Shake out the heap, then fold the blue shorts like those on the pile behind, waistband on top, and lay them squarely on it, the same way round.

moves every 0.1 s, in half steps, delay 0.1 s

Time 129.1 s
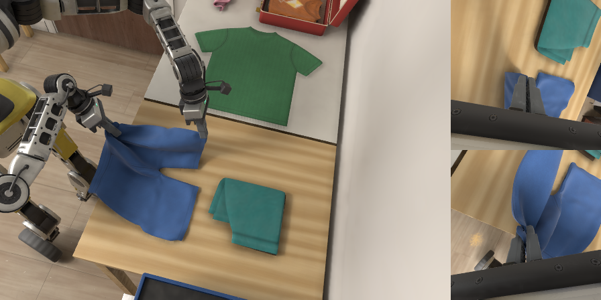C560 R441737391552585491529473408004e391706328 L505725383522593472486475404003e460672461

R495496479518532497500 L493492463513502498500
R494496477518532497500 L491492464513502498500
R495496476516532495500 L493490463513502498500
R496496478516532495500e487512492 L493492463513502498500
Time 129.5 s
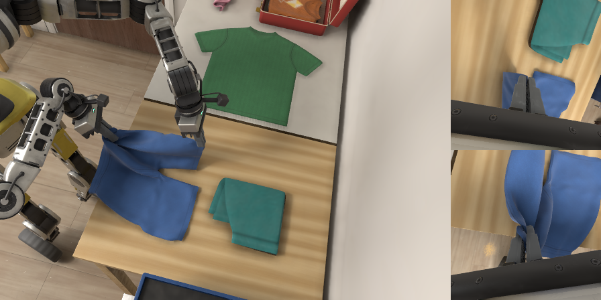C560 R440736386552585490505485401004e387710326 L503723375524595482484485402003e463671450

R494496477516532498500 L493492463513502498500
R494496477516532498500 L493492463515502497500
R494498477516532495500 L493492463513502498500e505482442
R493502473518532494500 L489502458509502499500
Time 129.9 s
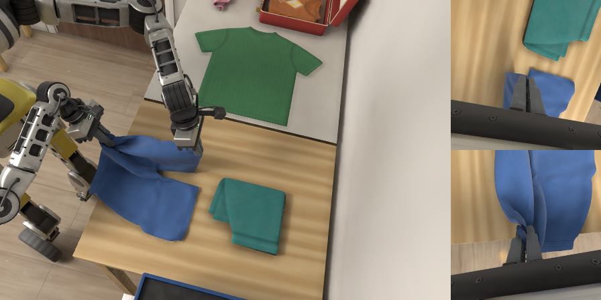C560 R439735381552585488481497402004e384713325 L501721367525596491482496402003e464668438

R492508469517532493500 L489512454503504498500
R492512469519532491500 L488518452500504497500
R492512469519530491500 L489516451500504497500
R493510466519530491500 L489516451500504497500
